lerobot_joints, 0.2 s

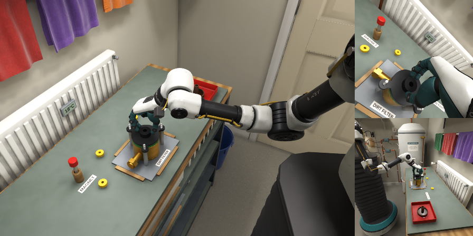R joints 4 27 106 13 -73 24, 468 -383 136, 2 1 -100, 96 -29 2, 38, tips 15 21 124, 23 74 125, 6 74 125, -10 43 56, -22 42 51. Torso joints 447. Base. Camera 336 234 756, 3 -74 -67, -100 -6 2
{"j1.pos": 4.0, "j2.pos": 26.6, "j3.pos": 105.9, "j4.pos": 13.1, "j5.pos": -72.8, "j6.pos": 24.1, "grip.pos": 39, "thumb_x.pos": 14.7, "thumb_y.pos": 21.5, "thumb_z.pos": 124.1, "index_x.pos": 23.4, "index_y.pos": 74.3, "index_z.pos": 125.2, "middle_x.pos": 5.8, "middle_y.pos": 74.2, "middle_z.pos": 125.1, "ring_x.pos": -9.9, "ring_y.pos": 42.6, "ring_z.pos": 56.2, "little_x.pos": -21.9, "little_y.pos": 41.9, "little_z.pos": 50.8, "t1.pos": 447.1, "forward.pos": 0.0, "left.pos": 0.0, "turn_left.pos": 0.0}

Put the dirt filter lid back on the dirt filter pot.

{"j1.pos": 7.3, "j2.pos": 26.1, "j3.pos": 105.2, "j4.pos": 13.6, "j5.pos": -75.4, "j6.pos": 22.6, "grip.pos": 47, "thumb_x.pos": 14.9, "thumb_y.pos": 16.8, "thumb_z.pos": 124.2, "index_x.pos": 23.4, "index_y.pos": 76.3, "index_z.pos": 125.2, "middle_x.pos": 5.8, "middle_y.pos": 76.2, "middle_z.pos": 125.1, "ring_x.pos": -9.9, "ring_y.pos": 40.6, "ring_z.pos": 62.2, "little_x.pos": -21.9, "little_y.pos": 40.9, "little_z.pos": 54.8, "t1.pos": 447.1, "forward.pos": 0.0, "left.pos": -0.2, "turn_left.pos": 0.0}
